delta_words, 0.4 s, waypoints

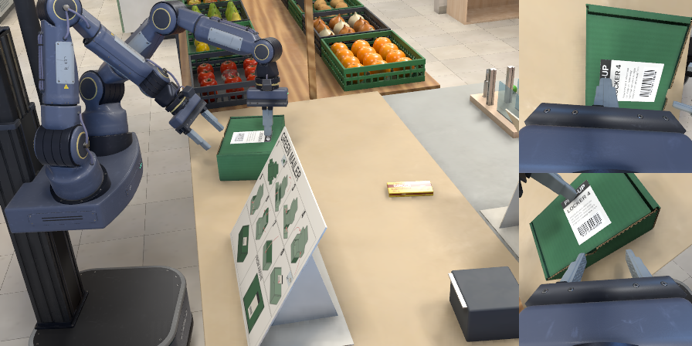R -201 773 1694, 64 76 -7, -46 30 -84, 70. L -43 764 1684, -7 98 -20, -99 -5 11, 0. Base. Camera 859, -4 47 88, 100 9 0

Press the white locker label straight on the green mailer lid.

R right 11 down 24 near 1 tipnear 17 ccw 21 tipleft 2 L right 1 down 4 tipaway 0 B500500500
